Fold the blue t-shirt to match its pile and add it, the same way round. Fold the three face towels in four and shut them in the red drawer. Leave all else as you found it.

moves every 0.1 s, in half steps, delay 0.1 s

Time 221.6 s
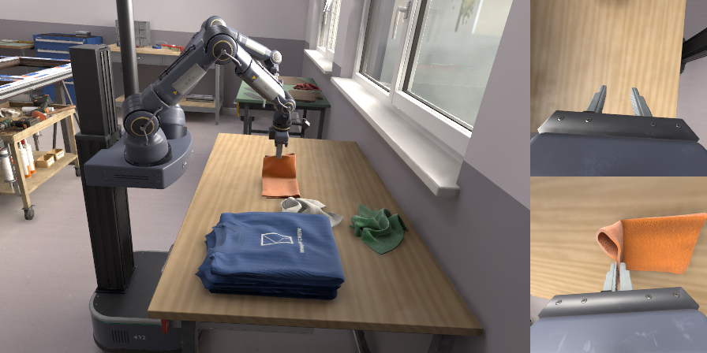C525 R520633581500596527503527404004e465529534 L511609677499591457400500502044e444525676

R500502453514500499500
R500506455516500501500
R500512455516500501500
R500516455514500500500
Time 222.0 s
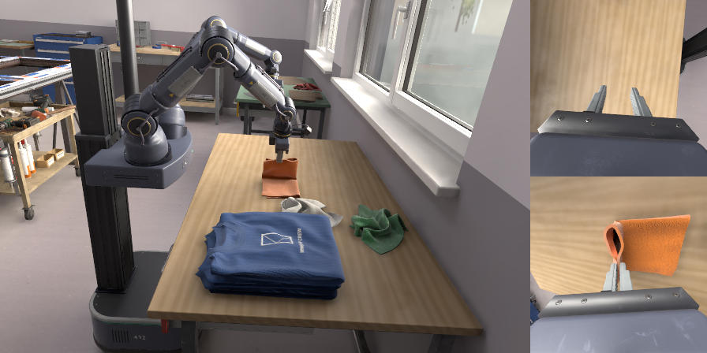C525 R520634571500593537503537407004e465530522 L511609677499591457400500502044e444525676

R500516457514500500500
R499520461514500499500
R500522464514500499500
R500526465514500500500
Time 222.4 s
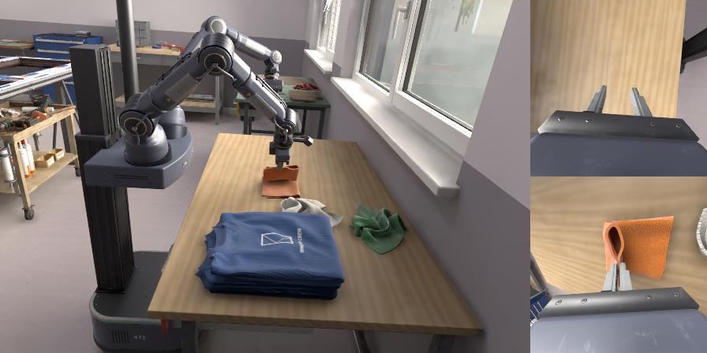C525 R521638562501588547503547412004e466534511 L511609677499591458400500502044e444525676

R500530467512500500500
R498528475510500500500
R497520483508502499500
R497510491
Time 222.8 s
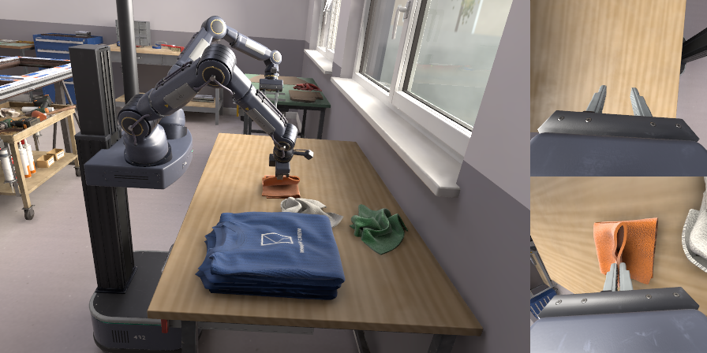C525 R521644555501584555503555416004e467541502 L511609677499591458400500502044e444525676

hold
hold
hold
hold
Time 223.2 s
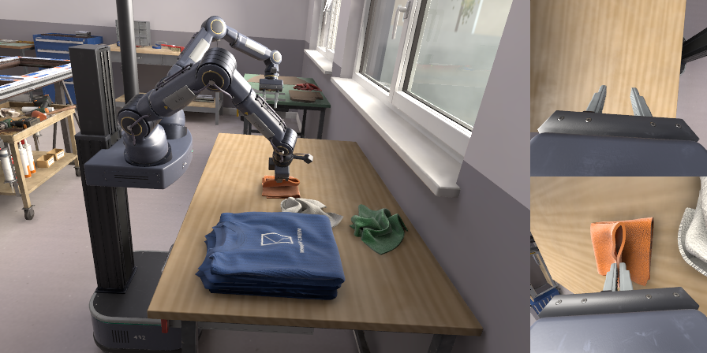C525 R521646554501583556503556417004e467542500 L511609677499591458400500502044e444525675

R499502494
R500508490502498500500
R499516486504498501500
R499522484506500499500
R499524484
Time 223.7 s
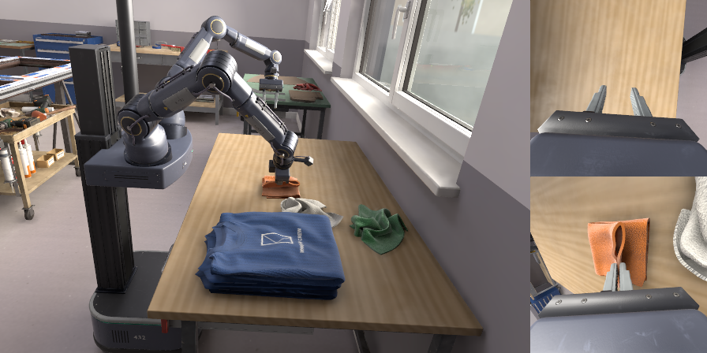C525 R521648553500582557503557418004e468544499 L511609677499591458400500502044e444525675

R499526486
R498522489
R499514494
R498508498
